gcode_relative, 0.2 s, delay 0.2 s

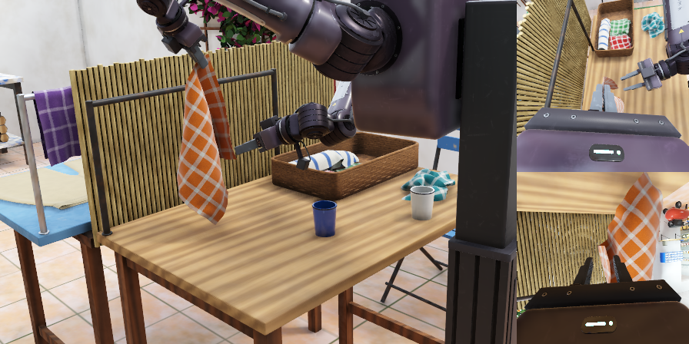R 505 5 210, 91 14 -38, -15 99 0, 38. L 566 75 429, 10 -66 -75, -96 13 -24, 2. Camera -448 1068 583, 62 -72 -29, -77 -64 -5

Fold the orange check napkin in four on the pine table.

T1 G91 G1 X16.1 Y0.7 Z-6.6
T2 G91 G1 X-0.2 Y-1.5 Z0.2 A0.0 B0.0 C0.0 S0.0
